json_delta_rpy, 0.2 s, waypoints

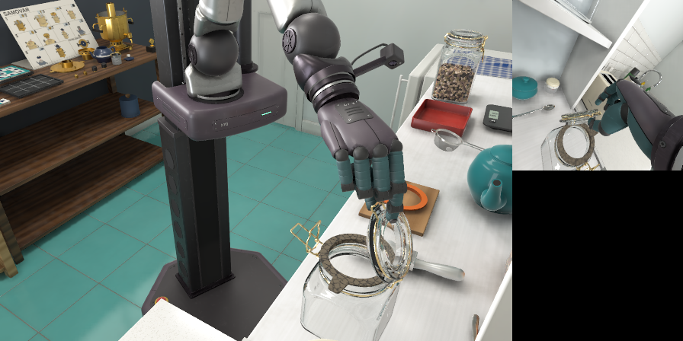R 677 -104 234, 36 0 -93, 88 -33 34, 18, tips 15 23 124, 15 70 125, 6 43 74, -10 40 66, -21 39 60. Base. Camera 929 -456 543, -70 47 -54, 55 83 0

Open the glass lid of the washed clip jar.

{"arm": {"position": {"x": 16.6, "y": 7.0, "z": 5.0}, "rotation": {"roll": 4.3, "pitch": 6.2, "yaw": 3.2}, "grip": 0.18, "thumb": {"thumb_x": 0.0, "thumb_y": 0.3, "thumb_z": -0.2}, "index": {"index_x": -0.2, "index_y": 0.1, "index_z": -0.1}, "middle": {"middle_x": -0.1, "middle_y": 0.0, "middle_z": 0.1}, "ring": {"ring_x": -0.1, "ring_y": 0.0, "ring_z": -0.5}, "little": {"little_x": 0.7, "little_y": -0.6, "little_z": 0.1}}}
